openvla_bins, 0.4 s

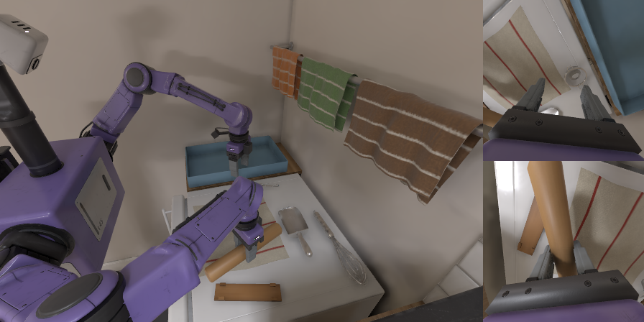R 11 252 627, 2 83 56, -60 -44 67, 39. L -7 25 841, 2 82 57, 47 -51 72, 70. Base. Camera 644, -2 -82 -57

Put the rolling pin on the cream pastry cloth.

127 110 152 127 85 99 79 138 134 135 128 158 149 177 128 128 128
